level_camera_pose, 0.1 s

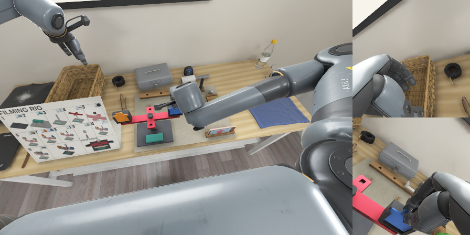R -5 464 353, -3 100 6, -16 -6 99, 0, tips 17 38 123, 24 52 125, 6 53 124, -14 43 57. L -405 339 509, 0 100 0, 64 0 -77, 40, tips 17 -18 123, 26 -75 124, 6 -75 125, -13 -40 67. Base. Head -10 58. Camera 698, 0 85 53, 100 0 0
R499616338497600506484494599000t500500500i500500500m500500500r500500500 L399585377500600500564500423040t500500500i500500500m500500500r500500500 B500500500 E500500

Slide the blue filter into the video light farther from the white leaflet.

R498618338497600506484494599000t503524490i499486494m500491495 Lm500499500r500499500 E500499
